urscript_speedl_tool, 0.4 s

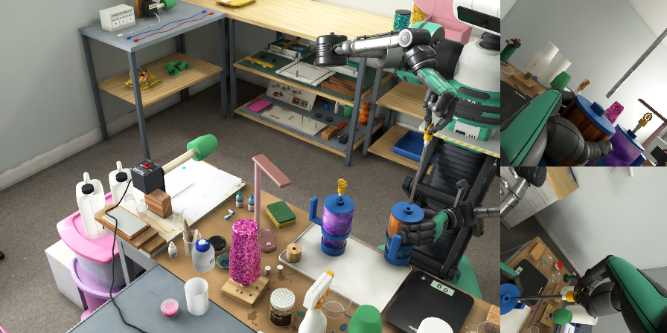R 444 590 992, -24 89 -39, 75 -8 -66, 0, tips 14 40 124, 24 52 126, 6 52 125, -10 43 56, -22 42 51. L 429 896 991, -99 5 16, 16 23 96, 69, tips 37 -6 123, 21 -92 124, 3 -88 125, -13 -86 122, -30 -84 110. Base. Camera 1051, 0 58 81, 100 0 0

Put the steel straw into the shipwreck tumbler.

speedl(in_tool([0.019, -0.010, 0.039, -0.01, 0.04, 0.01]), a=5) # right
rq_move(255) # right
set_thumb([0.000, 0.000, 0.000]) # right
set_index([0.000, 0.000, 0.000]) # right
set_middle([0.000, 0.000, 0.000]) # right
set_ring([0.000, 0.000, 0.000]) # right
set_little([0.000, 0.000, 0.000]) # right
speedl(in_tool([0.000, 0.000, 0.000, 0.00, 0.00, 0.00]), a=5) # left
rq_move(110) # left
set_thumb([-0.004, 0.000, 0.000]) # left
set_index([0.000, 0.000, 0.000]) # left
set_middle([0.000, 0.000, 0.000]) # left
set_ring([0.000, 0.000, 0.000]) # left
set_little([0.007, 0.002, 0.000]) # left
set_base([0.000, 0.000, 0.000])
